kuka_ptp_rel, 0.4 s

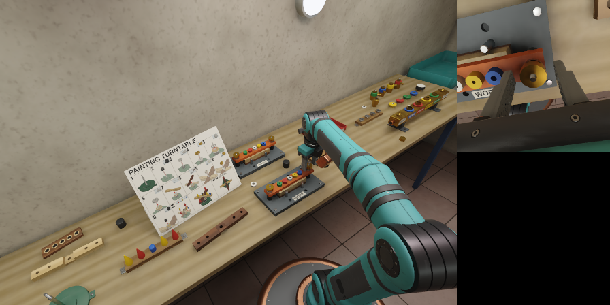R joints -25 -19 119 0 80 151, 419 166 95, 0 0 -100, 80 -60 0, 50. Base. Camera -401 145 840, 69 34 -64, 36 -93 -11

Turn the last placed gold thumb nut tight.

PTP_REL {A1 -0.88, A2 -0.36, A3 -6.35, A4 0.00, A5 6.71, A6 0.89}
